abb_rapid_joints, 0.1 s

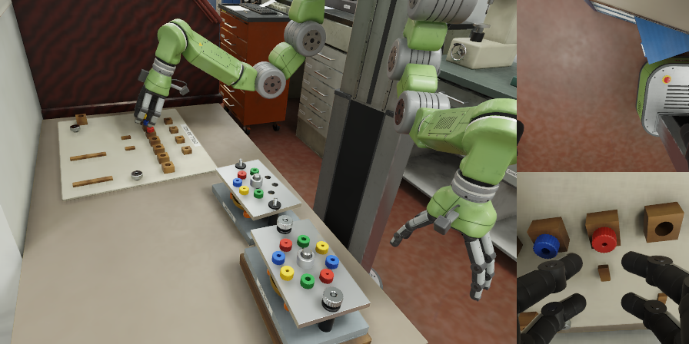R joints 19 -6 35 94 139 120 49, 531 -357 71, 39 -15 -91, 34 94 0, 29, tips 18 -23 147, 18 22 147, -18 23 146, -18 -22 147. L joints 44 -21 72 63 116 153 162, 358 467 73, 0 0 -100, 0 -100 0, 126, tips 18 74 147, 18 -74 147, -18 -74 147, -18 74 147. Torso joints 759. Base. Camera 914 590 520, -57 -63 -53, -77 64 7
T_ROB_R: MoveAbsJ [19.3,-6.2,34.7,93.6,138.6,120.2,49.4], vmax, fine, tool0;
T_ROB_R: g_MoveTo 29.0;
T_ROB_R: Set_thumb [18.4,-22.7,146.6];
T_ROB_R: Set_index [18.4,22.4,146.9];
T_ROB_R: Set_middle [-18.4,22.6,146.4];
T_ROB_R: Set_ring [-18.4,-22.2,146.8];
T_ROB_L: MoveAbsJ [44.2,-21.0,72.2,63.4,115.8,152.8,161.6], vmax, fine, tool0;
T_ROB_L: g_MoveTo 126.1;
T_ROB_L: Set_thumb [18.4,74.0,146.6];
T_ROB_L: Set_index [18.4,-74.1,146.5];
T_ROB_L: Set_middle [-18.4,-74.1,146.5];
T_ROB_L: Set_ring [-18.4,74.1,146.5];
Set_torso [758.9];
Set_base [0.0,0.0,0.0];

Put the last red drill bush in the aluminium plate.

T_ROB_R: MoveAbsJ [19.4,-6.2,34.4,93.6,139.0,119.6,49.8], vmax, fine, tool0;
T_ROB_R: g_MoveTo 28.9;
T_ROB_R: Set_thumb [18.4,-22.5,147.0];
T_ROB_R: Set_index [18.4,22.5,146.9];
T_ROB_R: Set_middle [-18.4,22.4,146.8];
T_ROB_R: Set_ring [-18.4,-22.5,146.9];
Set_base [0.1,0.0,0.0];
